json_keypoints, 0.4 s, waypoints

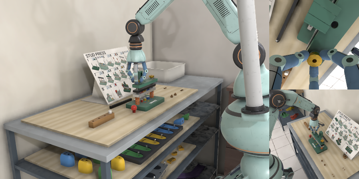R 453 92 154, 0 0 -100, -100 -1 0, 23, tips 0 -19 147, 18 10 146, -17 9 147. Base. Camera -269 1158 441, 55 -80 -25, -83 -56 -3
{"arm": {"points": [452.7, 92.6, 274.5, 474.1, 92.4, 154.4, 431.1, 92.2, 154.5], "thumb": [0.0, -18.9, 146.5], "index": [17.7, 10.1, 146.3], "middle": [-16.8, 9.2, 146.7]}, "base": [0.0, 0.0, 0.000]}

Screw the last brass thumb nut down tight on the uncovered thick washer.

{"arm": {"points": [452.6, 92.1, 275.1, 465.6, 89.1, 155.1, 439.5, 94.5, 155.1], "thumb": [0.0, -7.4, 141.7], "index": [3.9, 2.2, 139.5], "middle": [-3.1, 1.4, 139.0]}, "base": [0.0, -0.1, 0.000]}
